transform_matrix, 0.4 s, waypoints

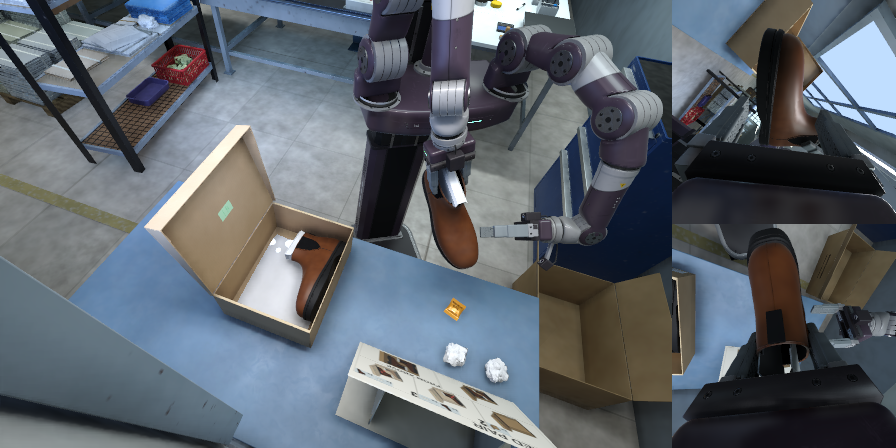R 354 -81 1175, 8 28 -96, -2 96 28, 61. L 431 45 1057, -21 -97 -15, 52 -24 82, 94. Base. Camera 834 -450 1727, -58 13 -80, 17 99 4
right matrix: -0.996 -0.024 0.085 0.354 0.001 0.961 0.278 -0.081 -0.088 0.277 -0.957 1.175; gripper: 0.061
left matrix: 0.826 0.523 -0.211 0.431 -0.092 -0.245 -0.965 0.045 -0.556 0.817 -0.154 1.057; gripper: 0.094
base: 0.000 0.000 0.000

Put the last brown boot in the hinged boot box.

right matrix: -0.996 -0.024 0.087 0.354 0.002 0.960 0.281 -0.079 -0.090 0.280 -0.956 1.177; gripper: 0.051
left matrix: 0.826 0.523 -0.211 0.431 -0.092 -0.245 -0.965 0.046 -0.556 0.816 -0.154 1.057
base: 0.004 -0.006 -0.061
